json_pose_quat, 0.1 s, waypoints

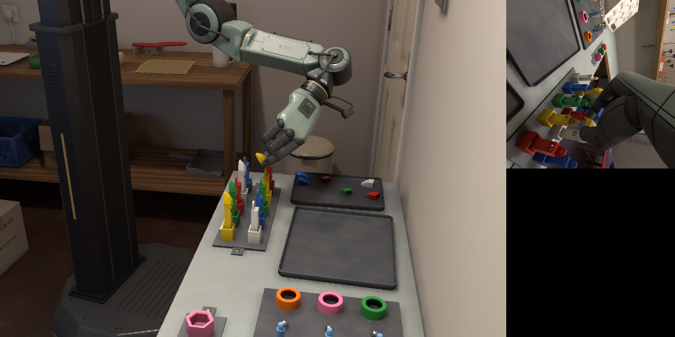R 525 -228 123, -65 -12 -75, 19 -98 0, 6, tips 20 39 148, 21 75 150, 8 54 79, -13 51 70. Base. Camera 864 -1290 617, -30 85 -42, 94 34 1
{"arm": {"position": [0.525, -0.228, 0.123], "rotation": [0.034, 0.931, 0.087, -0.352], "gripper": 0.006, "thumb": [0.020, 0.039, 0.148], "index": [0.021, 0.075, 0.150], "middle": [0.008, 0.054, 0.079], "ring": [-0.013, 0.051, 0.070]}, "base": [0.000, 0.000, 0.000]}

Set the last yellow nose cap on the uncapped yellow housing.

{"arm": {"position": [0.527, -0.227, 0.108], "rotation": [0.034, 0.932, 0.088, -0.351], "gripper": 0.000, "thumb": [0.021, 0.048, 0.146], "index": [0.022, 0.066, 0.148], "middle": [0.008, 0.054, 0.077], "ring": [-0.013, 0.052, 0.068]}}
